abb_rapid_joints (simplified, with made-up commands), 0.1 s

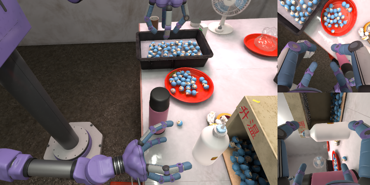R joints 4 27 82 -69 20 -47, 749 -404 134, 97 24 -5, -22 72 -66, 181, tips 0 -100 179, 100 0 179, 0 100 179, -100 0 179. L joints 81 -19 32 59 -150 -103, 753 21 363, 0 0 -100, 100 -4 0, 65, tips 0 42 179, 42 0 179, 0 -42 179, -42 0 179. Camera 646 -629 730, -2 65 -76, 100 -2 -4
T_ROB_R: MoveAbsJ [4.1,27.3,82.1,-68.5,20.5,-47.1], v10, fine, tool0;
T_ROB_R: g_MoveTo 181.0;
T_ROB_R: Set_thumb [0.0,-100.3,178.9];
T_ROB_R: Set_index [100.3,0.0,178.8];
T_ROB_R: Set_middle [0.0,100.3,178.8];
T_ROB_R: Set_ring [-100.3,0.0,178.8];
T_ROB_L: MoveAbsJ [80.8,-18.9,32.4,59.2,-150.4,-102.5], v10, fine, tool0;
T_ROB_L: g_MoveTo 64.8;
T_ROB_L: Set_thumb [0.0,42.3,178.8];
T_ROB_L: Set_index [42.0,0.0,178.7];
T_ROB_L: Set_middle [0.0,-42.0,178.7];
T_ROB_L: Set_ring [-42.0,0.0,178.7];

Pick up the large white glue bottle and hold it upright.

T_ROB_R: MoveAbsJ [8.4,22.0,75.8,-59.6,19.4,-63.6], v400, fine, tool0;
T_ROB_R: Set_index [100.8,0.0,178.5];
T_ROB_R: Set_middle [0.0,100.7,178.5];
T_ROB_R: Set_ring [-100.7,0.0,178.5];
T_ROB_L: MoveAbsJ [81.7,-18.7,31.4,59.2,-150.2,-125.8], v40, fine, tool0;
T_ROB_L: g_MoveTo 64.9;
T_ROB_L: Set_index [42.4,0.0,179.3];
T_ROB_L: Set_middle [0.0,-42.4,179.3];
T_ROB_L: Set_ring [-42.4,0.0,179.3];
